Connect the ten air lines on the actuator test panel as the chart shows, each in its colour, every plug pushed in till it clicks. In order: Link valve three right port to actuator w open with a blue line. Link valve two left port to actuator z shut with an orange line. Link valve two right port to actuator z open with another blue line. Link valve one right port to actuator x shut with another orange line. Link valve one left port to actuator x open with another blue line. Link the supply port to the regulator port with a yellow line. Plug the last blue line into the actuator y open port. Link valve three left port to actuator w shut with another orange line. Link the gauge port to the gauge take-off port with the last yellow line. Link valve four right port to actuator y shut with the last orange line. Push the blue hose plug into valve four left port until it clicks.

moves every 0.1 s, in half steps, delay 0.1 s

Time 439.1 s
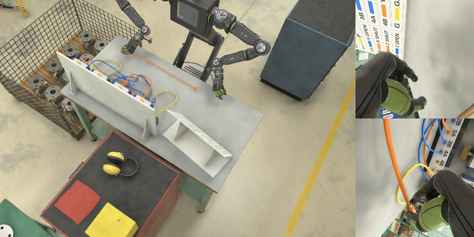C561 R418918617414550511496514401004t515532624i516557626m506545563r490542556l478541551e414855686 L592921528560567457558500581018t515476625i515429626m506456575r490460566l478461559e642847568

R524498495 B503488501
R522498495 B503489501
R522498495 B503489501
R522498495 B503489501
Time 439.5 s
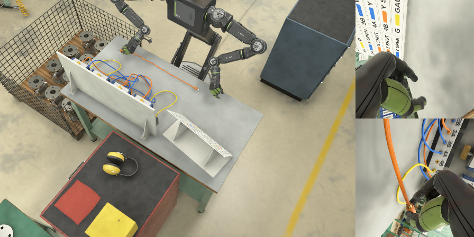C561 R418918617414550511496514401004t515532624i516557626m506545563r490542556l478541551e409858683 L587921530560567457558500581018t515476625i515429626m506456575r490460566l478461559e637847571

R520498495 B503490501
R518498495 B503490500
R518498495500502500500 B503491500
R516498497 B503491501
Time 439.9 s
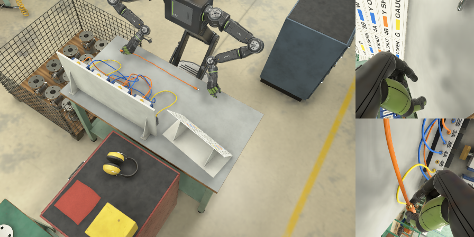C561 R418918617414550511496515401004t515532624i516557626m506545563r490542556l478541551e405860680 L583921532561567457558500581018t515476625i515429626m506456575r490460566l478461559e633847572

R516500497 B502492501
R516500497 B502492500
R514498499 B502493500
R512498499 B502493501
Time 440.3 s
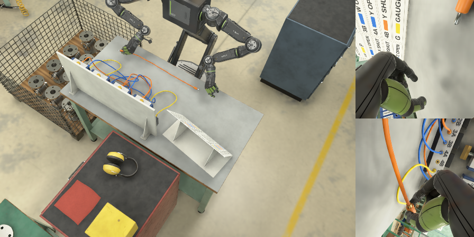C561 R418918617414550512495515401004t515532624i516557626m506545563r490542556l478541551e402862677 L580921533561567457558500582018t515476625i515429626m506456575r490460566l478461559e629847573

R512498497 B502494501
R510498499 B501495500
R508498498t502510497i501492497e501498486 B501495500
R510498499 B501495500
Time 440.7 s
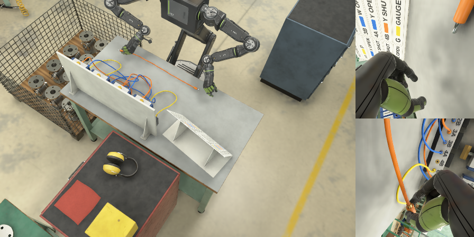C561 R418918617414550512495515401004t515532624i516557626m506545563r490542556l478541551e400863675 L577921534561567457558500582018t515476625i515429626m506456575r490460566l478461559e627847574

R508498500 B501496500
R506500502 B501497500
R504498500
R504498498 B501498500
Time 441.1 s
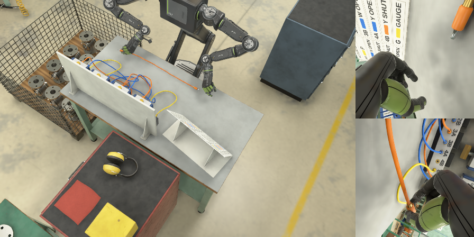C561 R418918617414550511495515401003t516533624i516558626m506545563r490542556l478541551e399863674 L576921534561567457558500582018t515476625i515429626m506456575r490460566l478461559e625847575

hold
R502498502
hold
hold
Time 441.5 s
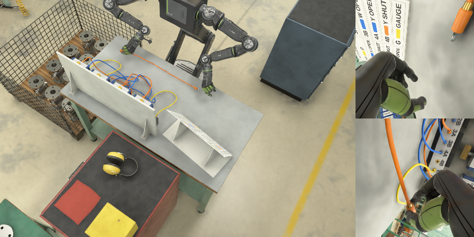C561 R417918617414550511495515401003t516533624i516558626m506545563r490542556l478541551e399864673 L575921534561567457558500582018t515476625i515429626m506456575r490460566l478461559e625847575

Rt500509497i501491497
hold
hold
hold
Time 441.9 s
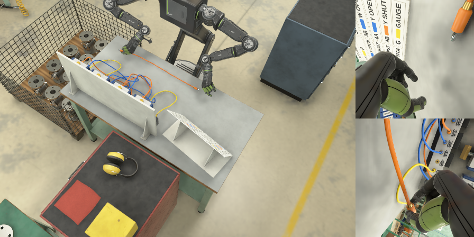C561 R418918617414550511495515401003t516533624i516558626m506545563r490542556l478541551e399864673 L575921534561567457558500582018t515476625i515429626m506456575r490460566l478461559e625847575

hold
hold
L490498507
L477500517500502500500
L456502530500504500500
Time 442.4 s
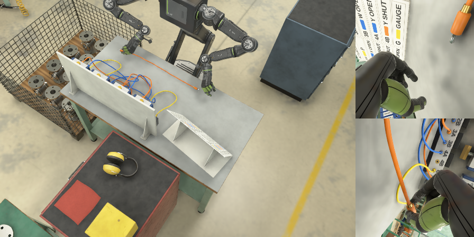C561 R418918617414550511495515401003t515533624i516558626m506545563r490542556l478541551e399864673 L574921535561567457558500582018t515476625i515429626m506456575r490460566l478461559e624847575

L440504541500506500500
L427506546500506500500
L425506548500506500500
L427504548500506500500e415538451
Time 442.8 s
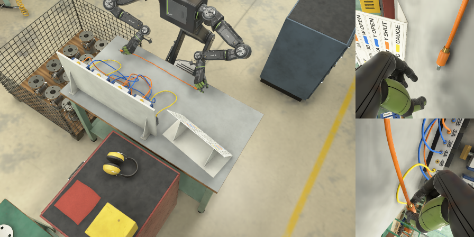C561 R418918617414550511495515401003t515533624i516558626m506545563r490542556l478541551e399864673 L560923543558567455561500579018t515476625i515429626m506456575r490460566l478461559e614853566

L433504544500506500500
L450502533
L469502522
hold
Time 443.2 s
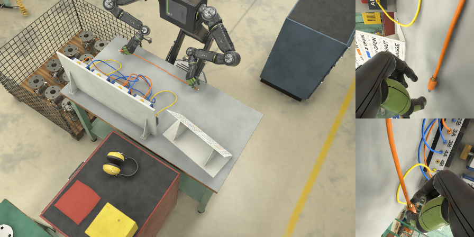C561 R417918617414550511495515401003t515533624i516558626m506545563r490542556l478541551e399864673 L548924551557567453564500577018t515476625i515429626m506456575r490460566l478461559e598861558

L498498504500502500500
hold
hold
hold
hold
